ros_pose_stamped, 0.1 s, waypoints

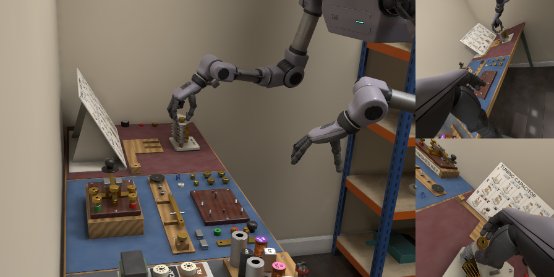R 498 -358 131, 5 -2 -100, 100 -7 5, 32, tips 15 23 124, 23 70 126, 5 70 125, -11 40 66, -27 38 59. L 368 289 188, 3 -4 -100, -64 77 -5, 96, tips 15 12 123, 26 -105 124, 5 -106 125, -16 -106 122, -40 -102 103. Base. Camera 1228 1324 721, -42 -84 -34, -90 43 5
right_pose: {position: {x: 0.4984, y: -0.3576, z: 0.1312}, orientation: {x: 0.730, y: 0.683, z: 0.009, w: 0.024}}
right_gripper: {position: 0.0320}
right_thumb: {thumb_x: 0.0153, thumb_y: 0.0234, thumb_z: 0.1241}
right_index: {index_x: 0.0226, index_y: 0.0703, index_z: 0.1256}
right_middle: {middle_x: 0.0050, middle_y: 0.0705, middle_z: 0.1253}
right_ring: {ring_x: -0.0113, ring_y: 0.0403, ring_z: 0.0661}
right_little: {little_x: -0.0271, little_y: 0.0379, little_z: 0.0590}
left_pose: {position: {x: 0.3684, y: 0.2889, z: 0.1885}, orientation: {x: -0.340, y: 0.940, z: -0.025, w: 0.008}}
left_gripper: {position: 0.0960}
left_thumb: {thumb_x: 0.0150, thumb_y: 0.0120, thumb_z: 0.1231}
left_index: {index_x: 0.0259, index_y: -0.1054, index_z: 0.1244}
left_middle: {middle_x: 0.0050, middle_y: -0.1062, middle_z: 0.1253}
left_ring: {ring_x: -0.0161, ring_y: -0.1063, ring_z: 0.1217}
left_little: {little_x: -0.0397, little_y: -0.1020, little_z: 0.1032}
base: {forward: 0.0000, left: 0.0000, turn_left: 0.000}

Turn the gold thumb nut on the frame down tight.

right_pose: {position: {x: 0.4984, y: -0.3565, z: 0.1321}, orientation: {x: 0.630, y: 0.776, z: 0.019, w: 0.014}}
right_gripper: {position: 0.0330}
right_thumb: {thumb_x: 0.0152, thumb_y: 0.0235, thumb_z: 0.1241}
right_index: {index_x: 0.0223, index_y: 0.0703, index_z: 0.1256}
right_middle: {middle_x: 0.0050, middle_y: 0.0706, middle_z: 0.1252}
right_ring: {ring_x: -0.0114, ring_y: 0.0403, ring_z: 0.0662}
right_little: {little_x: -0.0272, little_y: 0.0379, little_z: 0.0591}
left_pose: {position: {x: 0.3685, y: 0.2888, z: 0.1888}, orientation: {x: -0.345, y: 0.938, z: -0.025, w: 0.008}}
base: {forward: 0.0005, left: 0.0003, turn_left: 0.000}
